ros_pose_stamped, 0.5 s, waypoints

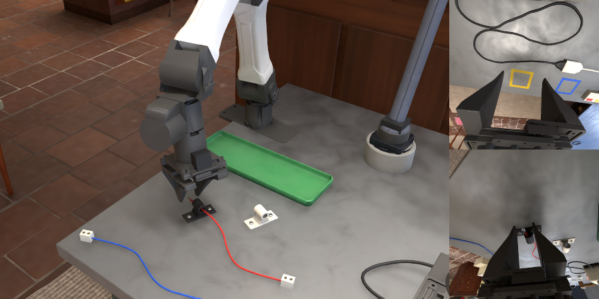R 379 -218 887, 7 21 -98, -95 32 0, 32. L 398 293 984, -1 1 -100, -6 100 1, 75. Camera 886 317 1495, -62 -54 -57, -66 75 0
right_pose: {position: {x: 0.3794, y: -0.2179, z: 0.8874}, orientation: {x: -0.579, y: 0.808, z: 0.063, w: 0.090}}
right_gripper: {position: 0.0320}
left_pose: {position: {x: 0.3981, y: 0.2927, z: 0.9840}, orientation: {x: 0.028, y: -1.000, z: -0.003, w: 0.004}}
left_gripper: {position: 0.0750}

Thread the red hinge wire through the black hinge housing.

right_pose: {position: {x: 0.3782, y: -0.2124, z: 0.8864}, orientation: {x: -0.579, y: 0.808, z: 0.063, w: 0.090}}
right_gripper: {position: 0.0000}
left_pose: {position: {x: 0.3981, y: 0.2926, z: 0.9840}, orientation: {x: 0.028, y: -1.000, z: -0.003, w: 0.004}}
